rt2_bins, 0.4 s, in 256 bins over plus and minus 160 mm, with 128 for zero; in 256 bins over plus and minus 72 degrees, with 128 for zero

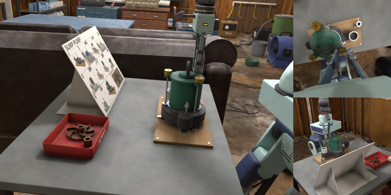R 289 -226 196, 1 -1 -100, -14 -99 1, 26. Base. Camera 572 711 481, -10 -91 -40, -99 9 5

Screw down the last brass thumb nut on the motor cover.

0 128 128 128 129 128 44 229 128 128 128
